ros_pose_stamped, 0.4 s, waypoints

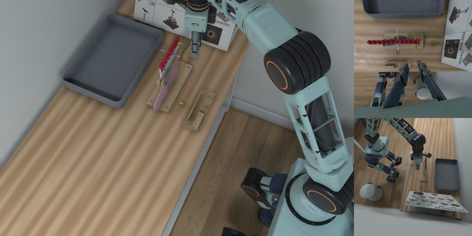R 518 -273 992, 0 0 -100, 26 -96 0, 30. Base. Camera 262 346 1825, 22 -39 -89, -90 -44 -3
pose: {position: {x: 0.5177, y: -0.2732, z: 0.9925}, orientation: {x: 0.991, y: 0.133, z: 0.002, w: 0.001}}
gripper: {position: 0.0296}
base: {forward: 0.0000, left: 0.0000, turn_left: 0.000}

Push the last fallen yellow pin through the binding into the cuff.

pose: {position: {x: 0.4929, y: -0.2553, z: 0.9746}, orientation: {x: 0.907, y: 0.420, z: -0.001, w: -0.002}}
base: {forward: -0.0002, left: 0.0000, turn_left: 0.000}
